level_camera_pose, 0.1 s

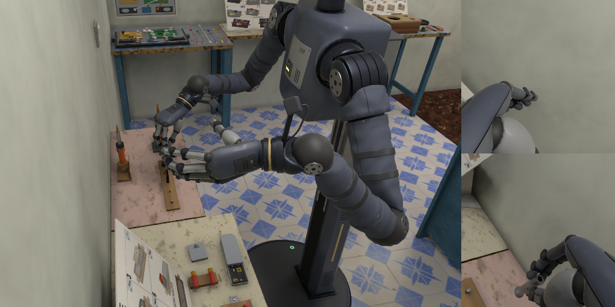R -186 680 1003, -20 95 -22, -65 -30 -70, 5, tips 15 36 124, 24 56 125, 7 57 125, -10 42 56, -22 42 51. L -60 379 583, -72 5 69, 67 -16 72, 96, tips 15 12 123, 21 -106 124, 4 -106 125, -13 -107 122, -28 -104 102. Base. Camera 873, 2 58 82, 100 -3 0
R453670501480595478435470430005t500500500i500500500m500500500r500500500l500500500 L485595396428505569567484572096t500500500i500500500m500500500r500500500l500500500 B500500500

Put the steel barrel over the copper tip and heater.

R450666513479596480429471436000t501509497i499496498m499496498l501499500
